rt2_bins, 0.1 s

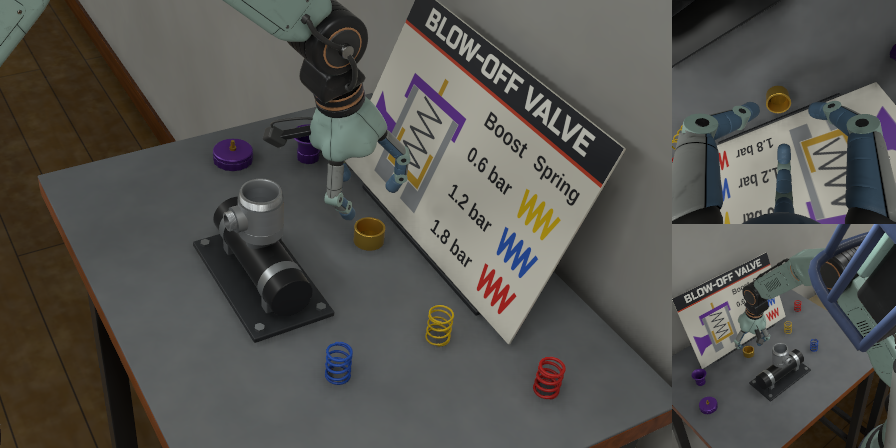R 583 -14 90, 26 0 -96, 84 50 23, 63, tips 0 -40 146, 34 20 146, -34 20 146. Base. Camera -30 -819 857, 45 63 -63, 83 -55 5

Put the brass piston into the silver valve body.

0 130 126 124 128 136 124 140 128 128 128 128 128 128 128 128 128 128 128 128
